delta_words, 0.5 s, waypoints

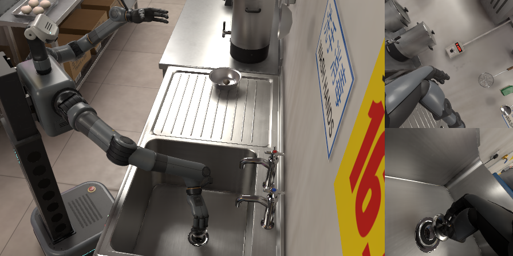R 22 1394 980, -13 96 -24, 35 -19 -92, 13, tips 16 33 123, 25 63 124, 6 62 124, -14 58 121. L -177 819 1728, 51 -17 -84, -86 -9 -50, 96, tips 17 13 122, 29 -106 124, 6 -107 125, -18 -107 121. Camera 2089, 0 66 75, 100 0 0

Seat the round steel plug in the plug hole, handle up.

R down 25 away 2 tipleft 1 close 13t501507498i500496499m500498499r500500500 L right 0
